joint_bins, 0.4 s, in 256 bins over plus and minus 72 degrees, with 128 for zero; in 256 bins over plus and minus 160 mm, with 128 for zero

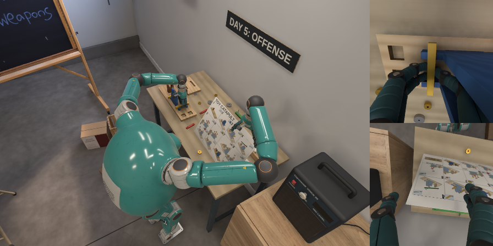R joints 107 74 -68 102 109 -100 -36, 453 -239 299, 0 0 -100, 0 100 0, 126, tips 0 -75 146, 12 74 147, -12 74 147. L joints 68 70 -58 88 -95 83 110, 509 356 51, -1 -1 -100, 21 98 -1, 7, tips 0 12 145, 12 -12 146, -12 -12 146. Torso joints 462. Base. Camera -229 -595 1204, 41 52 -75, 78 -63 -1

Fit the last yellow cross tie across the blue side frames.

128 128 128 127 128 128 128 255 128 128 128 128 128 128 128 128 128 127 127 127 127 127 127 127 0 128 128 128 128 128 128 128 128 128 128 128 128 128
